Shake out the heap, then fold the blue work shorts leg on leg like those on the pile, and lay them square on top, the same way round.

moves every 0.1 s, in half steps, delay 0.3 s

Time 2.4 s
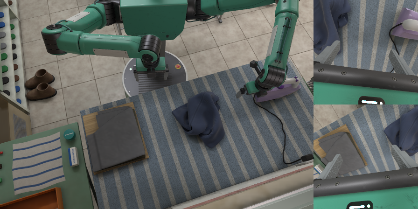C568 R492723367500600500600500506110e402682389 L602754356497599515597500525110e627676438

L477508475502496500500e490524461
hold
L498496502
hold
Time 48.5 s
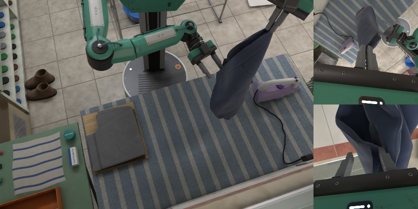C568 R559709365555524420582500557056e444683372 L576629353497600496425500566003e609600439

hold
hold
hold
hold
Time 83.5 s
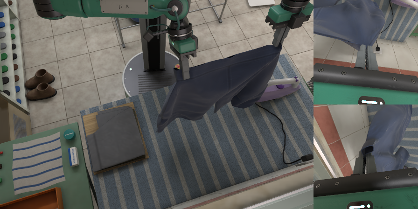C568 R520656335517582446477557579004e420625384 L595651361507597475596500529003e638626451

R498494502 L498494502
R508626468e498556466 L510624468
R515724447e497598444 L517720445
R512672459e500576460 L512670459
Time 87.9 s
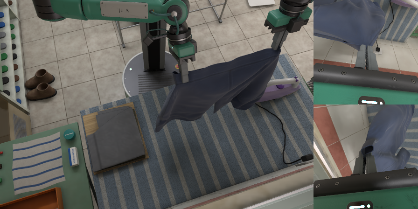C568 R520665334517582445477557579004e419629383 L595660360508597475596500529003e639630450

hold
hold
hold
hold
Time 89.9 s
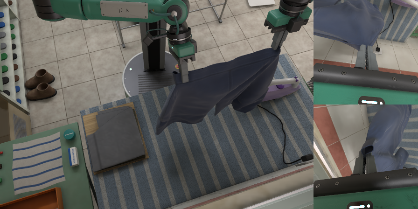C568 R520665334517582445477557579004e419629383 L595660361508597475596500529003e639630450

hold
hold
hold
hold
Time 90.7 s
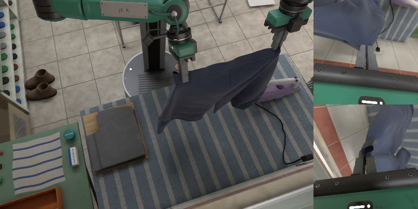C568 R520665334517582445477557579004e419629383 L595660361508597475596500529003e639630450

hold
hold
hold
hold
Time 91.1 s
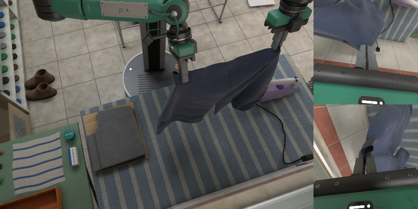C568 R520665334517582445477557579004e419629383 L595660361508597475596500529003e639630450

hold
hold
hold
hold
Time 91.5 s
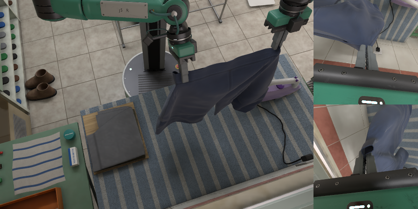C568 R520665334517582445477557579004e419629383 L595660361508597475596500529003e639630450

hold
hold
hold
hold
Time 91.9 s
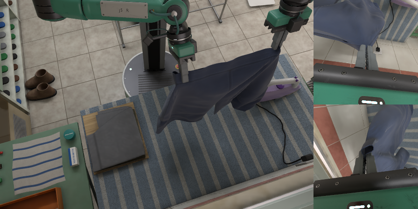C568 R520665334517582445477557579004e419629383 L595660361508597475596500529003e639630450

hold
hold
hold
hold
hold
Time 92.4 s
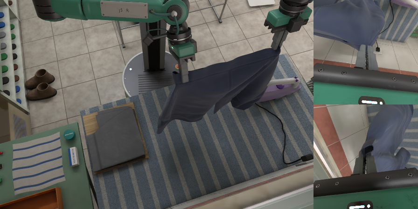C568 R520665334517582445477557579004e419629383 L595660361508597475596500529003e639630450

hold
hold
hold
hold
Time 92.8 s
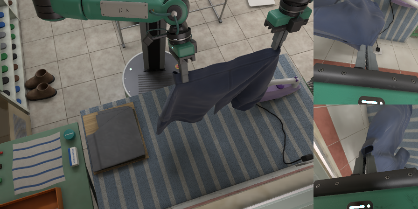C568 R520665334517582445477557579004e419629383 L595660361508597475596500529003e639630450

hold
hold
B504496500
B514488500
B524479500
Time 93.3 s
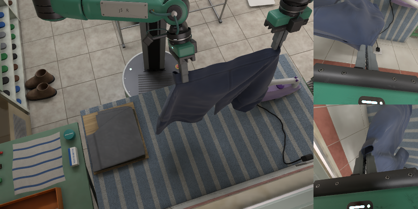C568 R520665334517582445477557579004e419629383 L595660361508597475596500529003e639630450

B529474500
B527475500
B518484500
hold
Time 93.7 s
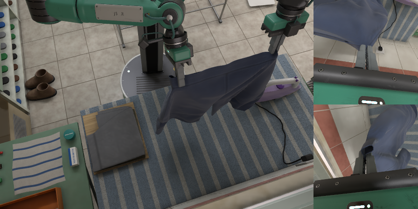C568 R511665322517582445477557579004e412629373 L586660349508597475596500529003e632629440

hold
hold
hold
hold
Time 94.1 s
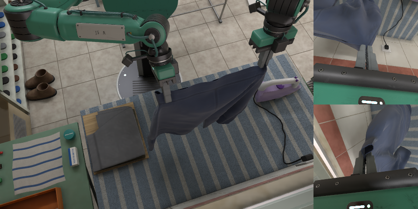C568 R508665320517582445477557579004e408628369 L583660346508597475596500529003e629630437

hold
hold
hold
hold
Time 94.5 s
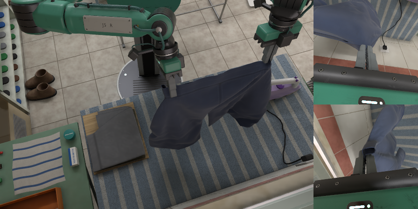C568 R509665319517582445477557579004e408629369 L584660346508597475596500529003e628629436

hold
R496498500
L492498498
R492500498
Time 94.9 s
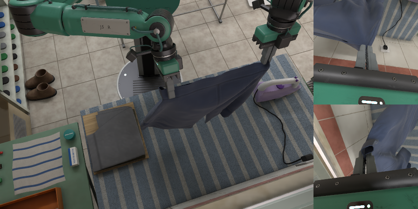C568 R510665321517582445476557578004e409629369 L585660347507597475596500530003e629630437

hold
hold
hold
R498500506 L498500504
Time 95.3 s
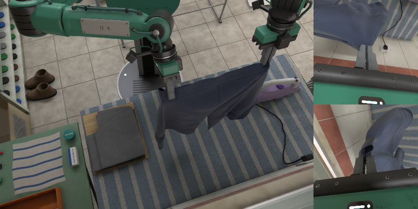C568 R509665319517582445477557579004e408629369 L584660346508597475596500529003e628629436

R496512504e502516498 L496510502e496512494
R494528502e502534498 L496526502e496528494
R496540500e502546498 L496540502e498540496
R498548502e502550496 L498550502e500546496
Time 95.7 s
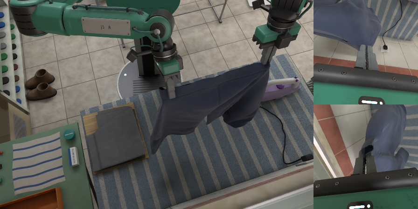C568 R509667320517582445477557579004e408630369 L584661347508597475596500529003e628631436

R498548504e502548496 L500546504e500544496
R498540504e502544498 L498538504e498540496
R496536504e502544498 L496536504e498540496
R496536504e502542498 L496536504e498540494
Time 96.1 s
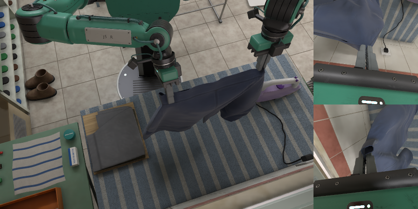C568 R509677320517582445477557579004e408640368 L584672347508597475596500529003e629640436

R496536504e504542498 L498536504e498538496
R498536502e504542498 L498536502e498538496
R498530502e504538500 L498528502e496536494
R498516504e504528502 L498514504e494526494
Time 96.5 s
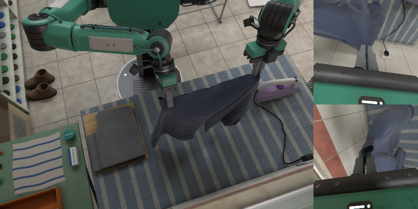C568 R509686320517582445477557579004e408649368 L584681347508597475596500529003e629649436

hold
R496496504 L496496504
hold
hold
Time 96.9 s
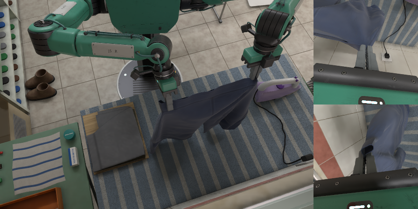C568 R509690320517582445477557579004e408654369 L584685347508597475596500530003e628655436

hold
hold
hold
hold
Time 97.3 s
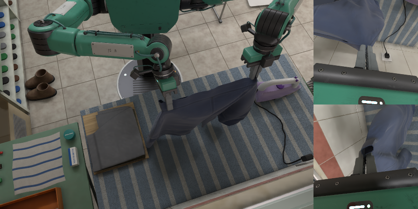C568 R509690320517582445477557579004e408654369 L584685347508597475596500529003e628654436

hold
hold
hold
hold
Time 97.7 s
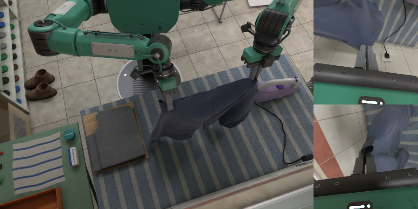C568 R509690320517582445477557579004e408654369 L584685347508597475596500529003e628654436

hold
hold
hold
hold
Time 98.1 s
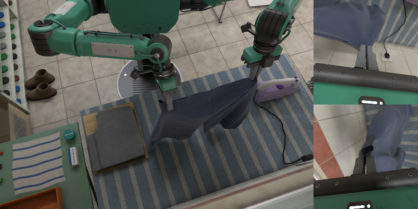C568 R509690320517582445477557579004e408654369 L584685347508597475596500529003e628654436

hold
hold
hold
hold
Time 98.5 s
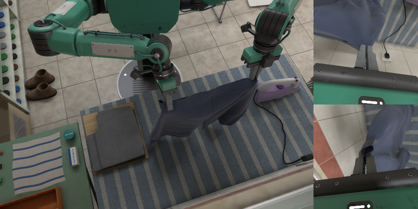C568 R509690320517582445477557579004e408654369 L584685347508597475596500529003e628654436

hold
hold
hold
hold
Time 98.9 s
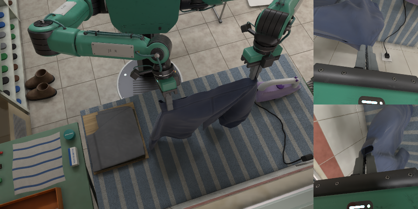C568 R509690320517582445477557579004e408654369 L584685347508597475596500529003e628654436

hold
hold
hold
hold
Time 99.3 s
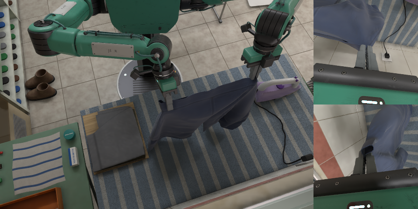C568 R509690320517582445477557579004e408654369 L584685347508597475596500529003e628654436

hold
hold
hold
hold
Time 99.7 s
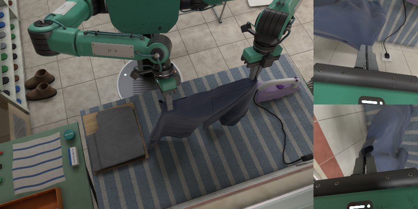C568 R509690320517582445477557579004e408654369 L584685347508597475596500529003e628654436

hold
hold
hold
hold
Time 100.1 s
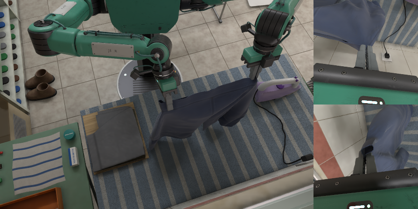C568 R509690320517582445477557579004e408654369 L584685347508597475596500529003e628654436

hold
hold
hold
hold
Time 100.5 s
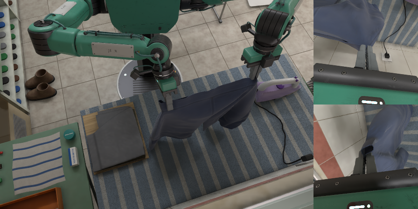C568 R509690320517582445477557579004e408654369 L584685347508597475596500529003e628654436

hold
hold
hold
hold
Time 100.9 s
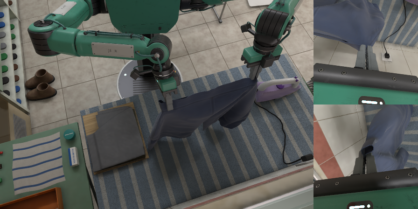C568 R509690320517582445477557579004e408654369 L584685347508597475596500529003e628654436

hold
hold
hold
hold
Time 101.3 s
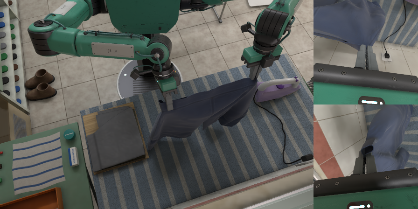C568 R509690320517582445477557579004e408654369 L584685347508597475596500529003e628654436

hold
hold
hold
hold
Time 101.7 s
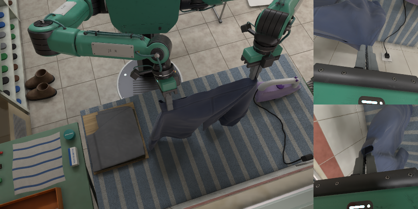C568 R509690320517582445477557579004e408654369 L584685347508597475596500529003e628654436

hold
hold
hold
hold
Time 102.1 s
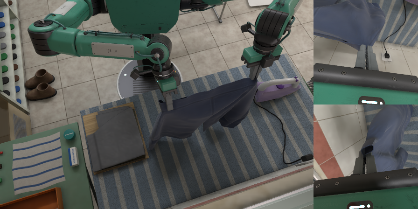C568 R509690320517582445477557579004e408654369 L584685347508597475596500529003e628654436

hold
hold
hold
hold
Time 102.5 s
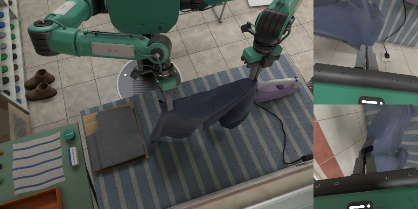C568 R509690320517582445477557579004e408654369 L584685347508597475596500529003e628654436

hold
hold
hold
hold
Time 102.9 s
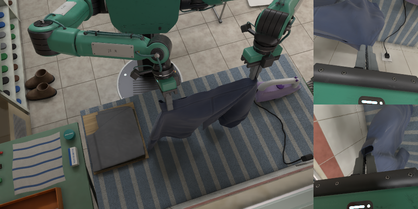C568 R509690320517582445477557579004e408654369 L584685347508597475596500529003e628654436

hold
hold
hold
hold
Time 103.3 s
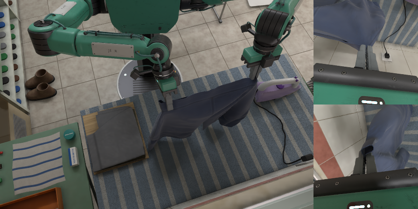C568 R509690320517582445477557579004e408654369 L584685347508597475596500529003e628654436

hold
hold
hold
hold
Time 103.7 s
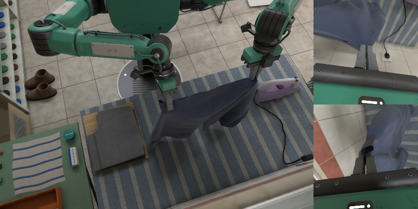C568 R509690320517582445477557579004e408654369 L584685347508597475596500529003e628654436

R513492483496500500500 L515492485
R530488462492500498500 L532488464496500498500
R545486446490500497500 L547488448494500498500
R551486439486500497500 L553488441492500498500
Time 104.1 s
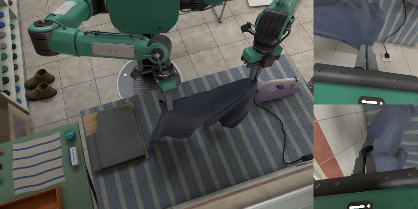C568 R510690318517581444477558578004e410654368 L585684345508597475596500529003e628654436

R553482435484500495500 L555484435492500498500
R552482429484500495500e568512498 L554484431490500495500e484500461
R548486424484500495500e570516500 L550488424490502495500
R544490420484500495500e572526498 L544494418490502495500
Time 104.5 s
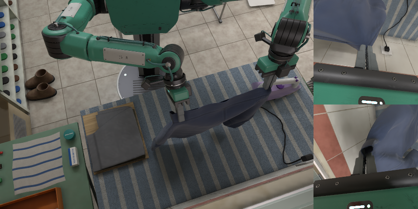C568 R522687305519576438478565573004e422656367 L597683332508595471596500529003e626653432

R536498416486500495500e572532498 L538502416488500495500
R531502413488500497500 L531508413486500495500
R524504415488500497500 L524510417486500495500
R522506423488500495500 L520514425488500495500
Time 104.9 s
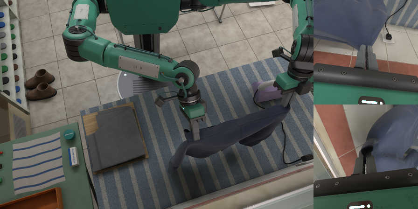C568 R532686287521569431480572567004e437661367 L608682314511593465596500529003e622654422

R515514443488500495500 L515520447490500497500
R508520466490500497500 L506526470492500498500
R496528504496500500500 L495532510
R484536537500500500500 L486540541502500500500
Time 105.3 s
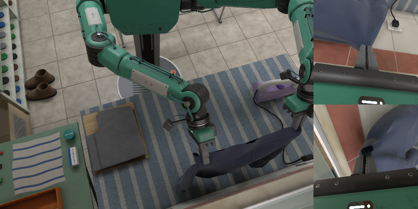C568 R537689270522564426482577561004e451669367 L613686298513590458596500529003e617655413

R477544561502500500500e439494483 L479548563506500502500
R474552573504500500500e437492487 L474556573508500502500
R476560575506500502500e451502487 L476562573510500503500
R478566573508500502500e456508490 L478566571512500503500
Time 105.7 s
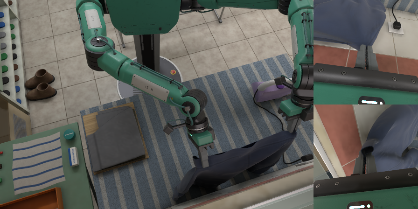C568 R536697275522563426482577561004e443670365 L611696304513590458596500529003e622658418

R478568567510500503500e462510492 L480566567510500503500
R476566567508500502500 L478568567510500505500
R476568571508500502500 L478570569510500505500
R476568569508500502500 L478568569510500503500e523536525
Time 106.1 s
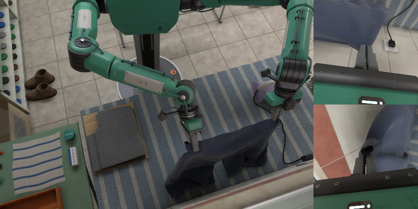C568 R531713292521568430480574565004e432669363 L606712320511593465596500529003e629664427

R478566569508500502500 L478566569510500503500e521536525
R478566567508500502500 L478568567510500503500e519534525
R478568569508500502500 L478568567510500503500
R476568569508500502500 L478568569510500503500
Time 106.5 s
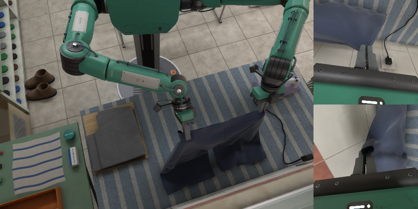C568 R527726305520571433479570568004e425673361 L602726333509595471596500529003e635671434

R478566567508500502500e492524494 L476566569510500503500
R476568567508500502500e492520496 L478568569510500503500
R476568569506500500500 L478568569510500503500e509514522
R478568569506500500500 L478568569510500503500e505514516
